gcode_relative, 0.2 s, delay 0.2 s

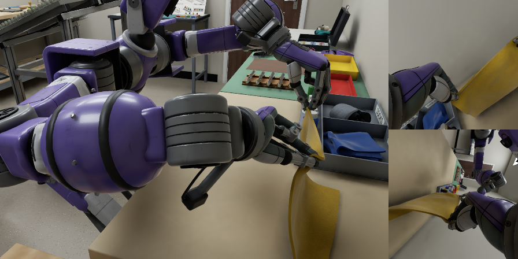R 567 -342 205, 83 33 -44, -37 93 0, 0, tips 14 40 125, 21 52 126, 6 48 126, -10 43 56. L 568 -111 206, 23 -7 -97, -96 14 -24, 0, tips 14 -39 125, 18 -49 125, 7 -51 127, -10 -43 56. Base. Camera 544 -778 455, -30 84 -45, 94 33 0

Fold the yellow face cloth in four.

T1 G91 G1 X-14.6 Y-0.1 Z-14.0 A-0.3 B0.7 C-0.3 S0.3
T2 G91 G1 X-13.9 Y-0.4 Z-14.2 A0.2 B1.0 C0.0 S0.4
